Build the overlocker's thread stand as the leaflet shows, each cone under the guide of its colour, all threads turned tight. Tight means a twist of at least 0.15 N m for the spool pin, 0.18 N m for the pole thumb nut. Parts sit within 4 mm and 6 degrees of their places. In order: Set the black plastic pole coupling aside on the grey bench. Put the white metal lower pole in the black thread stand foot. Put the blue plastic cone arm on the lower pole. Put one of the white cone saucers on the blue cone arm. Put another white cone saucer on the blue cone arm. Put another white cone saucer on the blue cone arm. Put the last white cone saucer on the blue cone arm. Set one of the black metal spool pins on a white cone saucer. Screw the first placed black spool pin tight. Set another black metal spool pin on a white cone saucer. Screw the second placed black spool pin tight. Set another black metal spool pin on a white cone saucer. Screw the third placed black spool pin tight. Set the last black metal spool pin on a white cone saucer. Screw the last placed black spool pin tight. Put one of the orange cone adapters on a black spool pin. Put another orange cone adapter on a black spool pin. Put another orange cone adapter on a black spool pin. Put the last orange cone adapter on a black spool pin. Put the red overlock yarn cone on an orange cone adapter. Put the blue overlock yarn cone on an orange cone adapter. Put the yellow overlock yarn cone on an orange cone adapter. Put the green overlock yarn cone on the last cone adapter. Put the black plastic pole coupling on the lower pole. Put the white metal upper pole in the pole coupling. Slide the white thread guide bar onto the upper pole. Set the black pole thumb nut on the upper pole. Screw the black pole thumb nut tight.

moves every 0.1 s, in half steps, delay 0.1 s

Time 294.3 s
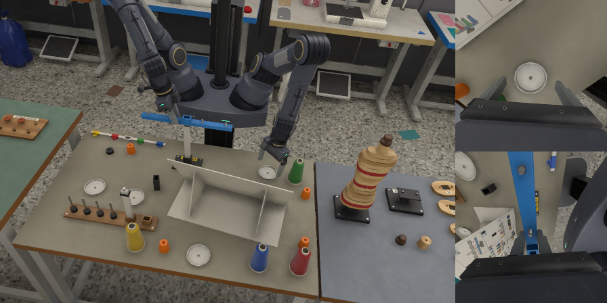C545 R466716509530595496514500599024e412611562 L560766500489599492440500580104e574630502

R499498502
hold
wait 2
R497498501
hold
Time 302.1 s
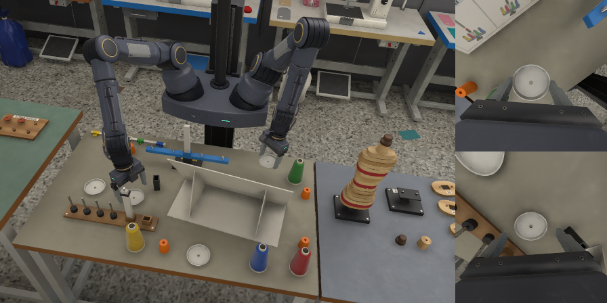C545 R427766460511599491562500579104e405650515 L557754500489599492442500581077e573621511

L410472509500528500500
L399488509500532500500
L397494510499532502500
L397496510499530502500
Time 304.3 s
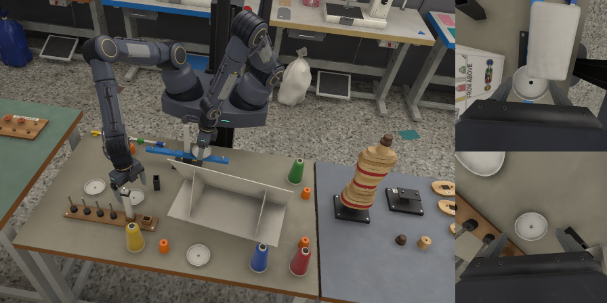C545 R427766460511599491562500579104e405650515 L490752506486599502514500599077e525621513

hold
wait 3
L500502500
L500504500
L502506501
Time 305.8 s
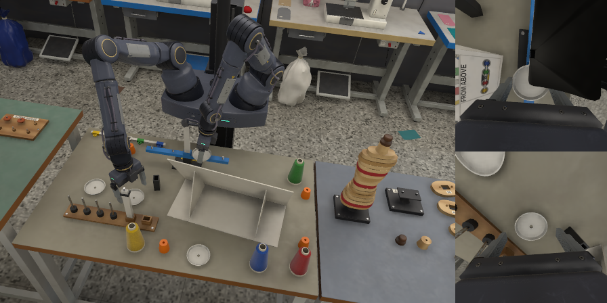C545 R427766460511599491562500579104e405650515 L489757506486599502514500599077e522624511

hold
R504506501 L503500503500500500519
R504514501
R502524501 L502500501
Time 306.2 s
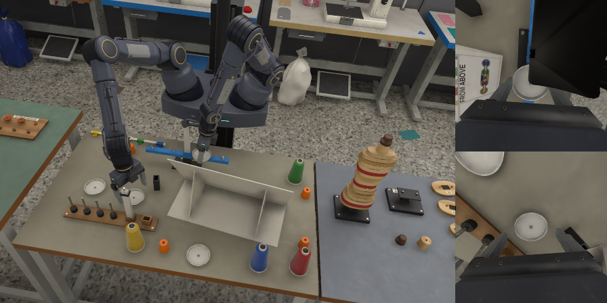C545 R427767460511599491562500579104e405650515 L490757506486599502514500599077e522624511

R502530501
R504526501
R501516503e499518493 L501496503
R501508503e497512497 L501484503
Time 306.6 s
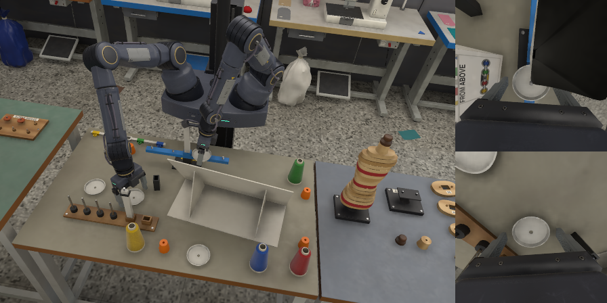C545 R428773460511599491562500579104e405654513 L490757506486599502514500599096e522625511

R502502501499500502467e498506499 L504468500500500500464
R502498501e501502498 L522452489
L541444478499500497500
L563446463
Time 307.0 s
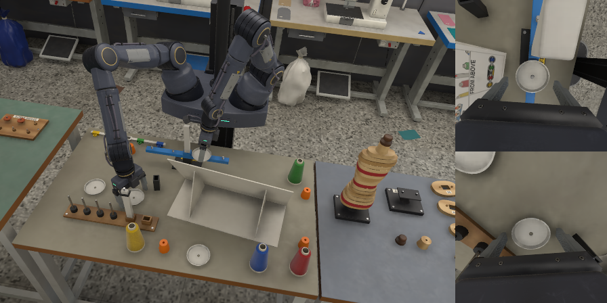C545 R427773460511599491562500579104e405655513 L492749504487599502514500599095e528620513

L578458452500500496500
L586464446500500496500
L586466448500500496500
L585464450498500495500e564488517
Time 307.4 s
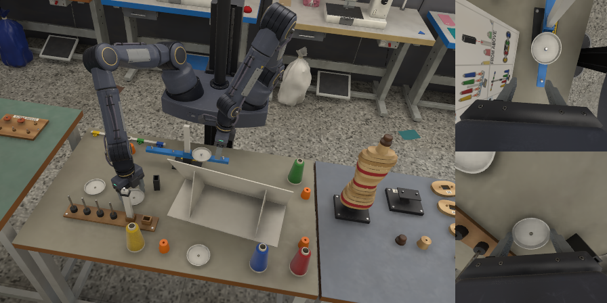C545 R428773460511599491562500579077e405655513 L509740493489599502514500599060e547615514

L586464448499500493500e556490521
L583464449e553494517
L586464446500500496500
L584464448498500495500
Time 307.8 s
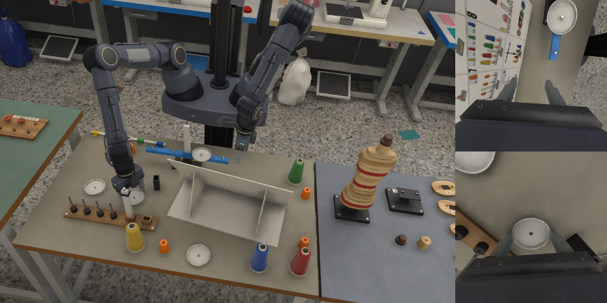C545 R428773460511599491562500579077e405655513 L528732482493600501514500599060e561612519

L586464448499500493500
L585464450
L583464449500500496500
L580466450498500495500
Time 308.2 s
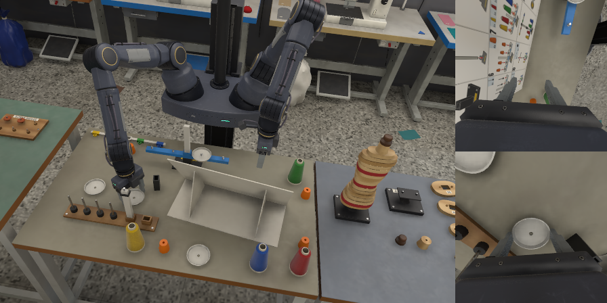C545 R428773460511599491562500579077e405655513 L547724470496600501514500599060e570612522

L573470454498500495500
L555476466
L533486481499500497500
L516492493
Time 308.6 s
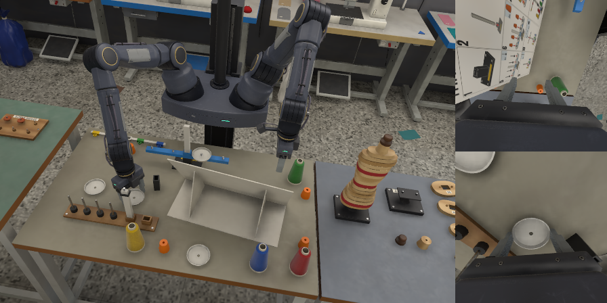C545 R428773460511599491562500579077e405655513 L561719461499600500514500599060e574613523

hold
hold
hold
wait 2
L497500501
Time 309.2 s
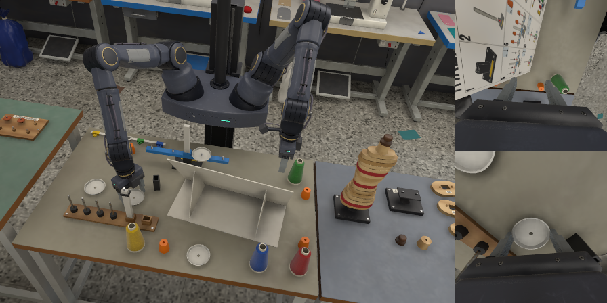C545 R428773460511599491562500579077e405655513 L562718460500600500514500599060e575613523

hold
L499498502
hold
hold
R501486503
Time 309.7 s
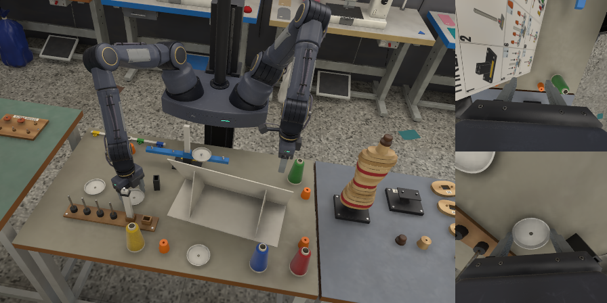C545 R428773460511599491562500579077e405655513 L561718460500600500514500599060e575613523

R501470503
R501444503
R504426506501498498500
R516420524500492500500
